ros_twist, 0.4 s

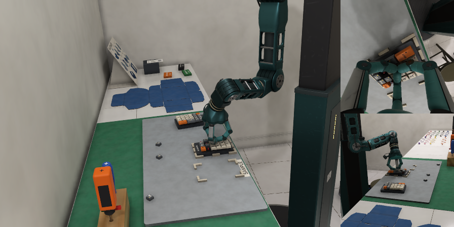R 179 245 35, 1 1 -100, -97 25 0, 2, tips 0 -9 134, 8 5 134, -7 4 134. Base. Camera -482 1188 663, 63 -67 -39, -75 -65 -9

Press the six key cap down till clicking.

twist: {linear: {x: 0.014, y: 0.017, z: 0.015}, angular: {x: -0.01, y: 0.01, z: 0.02}}
gripper: {position: 0.000}
thumb: {thumb_x: 0.000, thumb_y: 0.000, thumb_z: 0.000}
index: {index_x: 0.000, index_y: 0.000, index_z: 0.000}
middle: {middle_x: 0.000, middle_y: 0.000, middle_z: 0.000}
cmd_vel: {linear: {x: 0.000, y: 0.000}, angular: {z: 0.000}}
